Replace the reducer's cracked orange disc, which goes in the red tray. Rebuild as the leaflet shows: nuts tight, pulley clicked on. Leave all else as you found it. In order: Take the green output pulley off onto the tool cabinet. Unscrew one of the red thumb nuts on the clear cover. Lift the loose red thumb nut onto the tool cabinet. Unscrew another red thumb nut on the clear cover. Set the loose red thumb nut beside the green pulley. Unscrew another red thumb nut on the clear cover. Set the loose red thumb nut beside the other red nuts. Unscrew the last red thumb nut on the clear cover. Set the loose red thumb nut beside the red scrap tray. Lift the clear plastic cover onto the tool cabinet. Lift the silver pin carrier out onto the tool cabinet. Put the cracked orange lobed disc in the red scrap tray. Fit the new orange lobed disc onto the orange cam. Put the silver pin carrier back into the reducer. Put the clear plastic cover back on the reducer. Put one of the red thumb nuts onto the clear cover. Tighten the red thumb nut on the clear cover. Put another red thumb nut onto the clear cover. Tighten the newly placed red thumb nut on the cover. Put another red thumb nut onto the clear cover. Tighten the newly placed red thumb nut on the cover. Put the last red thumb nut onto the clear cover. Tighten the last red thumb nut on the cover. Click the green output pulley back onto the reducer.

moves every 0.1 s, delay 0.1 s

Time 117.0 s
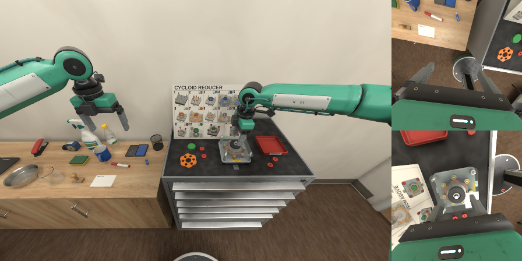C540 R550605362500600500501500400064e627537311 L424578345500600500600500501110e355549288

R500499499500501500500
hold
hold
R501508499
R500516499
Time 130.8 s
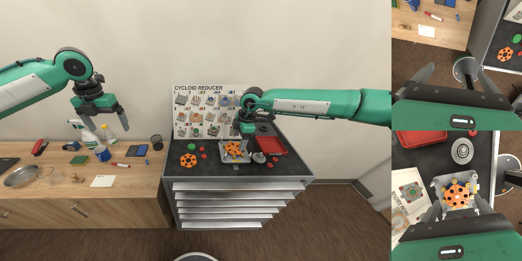C540 R552610362500600500500500400085e628539310 L424579345500600500600500501110e355549288

hold
R500510499
R500520499
R500524499
R500522499
R500515498
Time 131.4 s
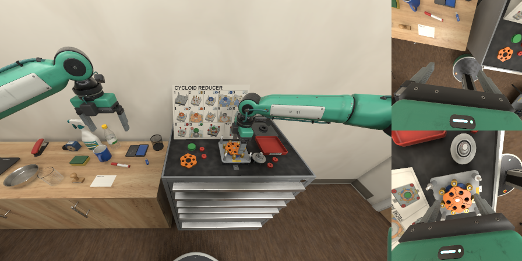C540 R552617362500600500500500400085e628542312 L424579346500600500600500501110e355549288

R500506499
hold
hold
R501499499500500500475
hold
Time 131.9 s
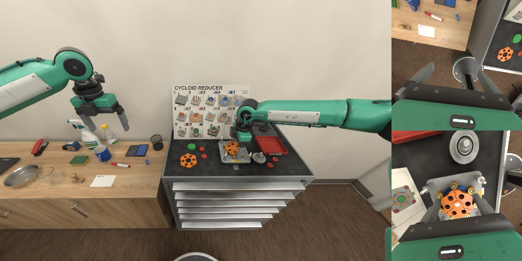C540 R552621362500600500500500400085e627544312 L424579345500600500600500501110e355549288

hold
hold
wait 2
R500495499
R500490499
R501481499e498490499
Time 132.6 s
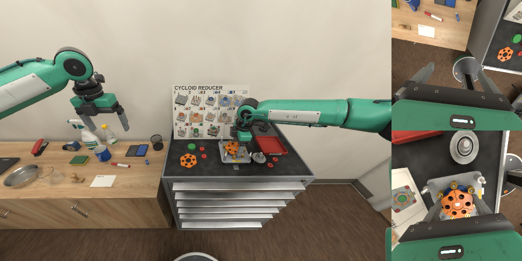C540 R552619362500600500500500400077e628543312 L424579345500600500600500501110e355549288

R502475499
R504473500
R510477501
R523484505
R536491509
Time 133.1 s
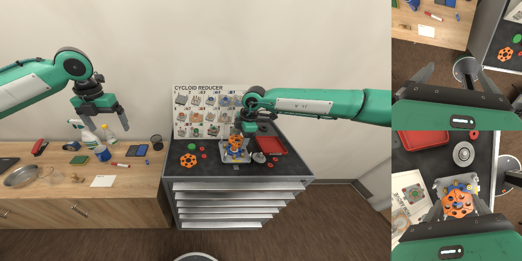C540 R558608363500600500500500400077e631539308 L424579345500600500600500501110e355549288

R547496512e518504483
R553500513e518505482
R551506512e516508484
R546511511e513511488
R544518512501500499500e510511491
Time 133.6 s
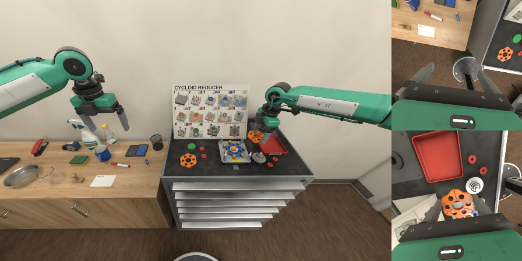C540 R583610370499600499500499400077e641543298 L424578346500600500600500501110e354549288

R545522512
R543523510
R538521509
R528515506
R517508503
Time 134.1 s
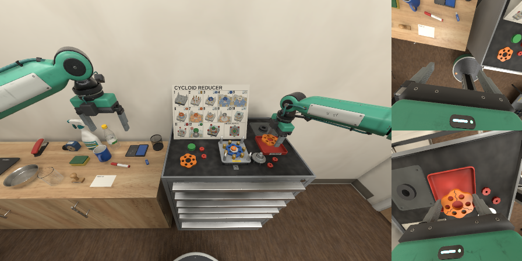C540 R604621375500600500500500400077e645549294 L424578345500600500600500501110e354549288

R507503501
R502500500
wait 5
R499498499
hold
hold
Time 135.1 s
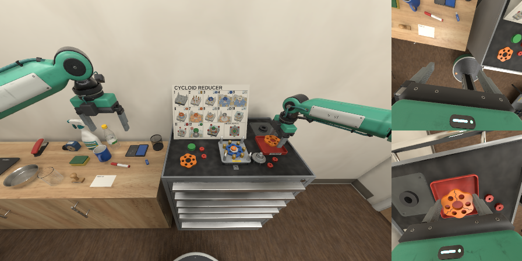C540 R607623376500600500500500400077e645549294 L424578346500600500600500501110e354549288

hold
R500508499
R500516499
R500519499
R499516499
R499511499
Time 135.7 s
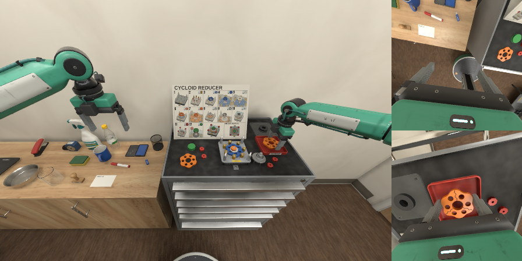C540 R607629376500600500500500400077e645552295 L424578346500600500600500501110e354549288

R500507499
hold
hold
hold
R500500499500500500510
R500499499500500500506
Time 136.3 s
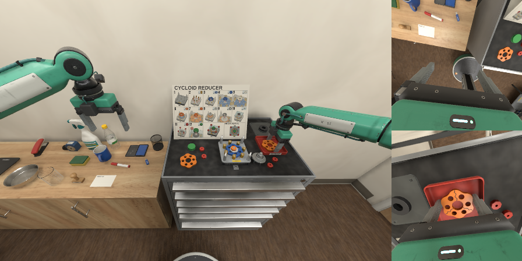C540 R607632376500600500500500400077e645553295 L424578346500600500600500501110e355549288

R500498499
R500495499e498495502
R500486499
R498477499
R492473497500501500500
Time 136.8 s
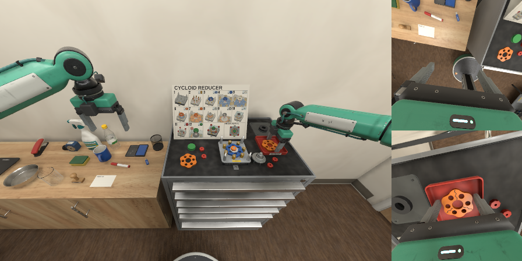C540 R607628376500600500500500400083e645550295 L424578345500600500600500501110e354549288

R483472495500502500500
R469472492500504500500
R456472489500505500503
R448474486500505500500e486484514
R444478485500505500500
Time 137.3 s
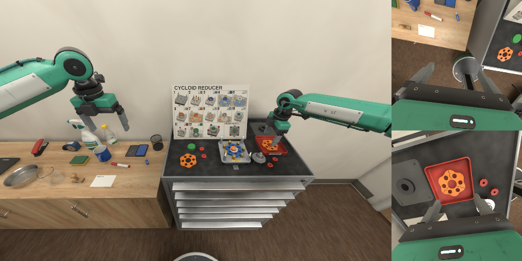C540 R591614373500600500494500400086e641544298 L424578346500600500600500501110e354549288

R442484485499505500500
R441489485499505500500
R439494485500506501500e471488526
R438497484500506501500
R438499484500505500500
